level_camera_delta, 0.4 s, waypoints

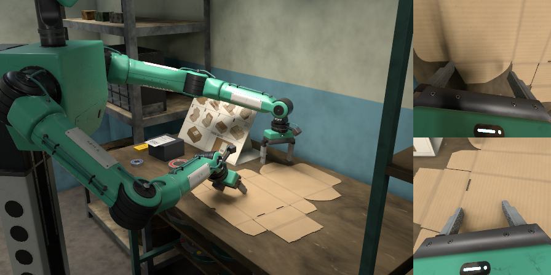R 85 650 1245, 42 71 56, 80 0 -60, 79. L 265 621 1419, -6 100 -3, -92 -7 -38, 110. Base. Camera 669, -1 35 94, 100 1 0

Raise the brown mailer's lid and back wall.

R481507489499517500501 L501504500 B500500500
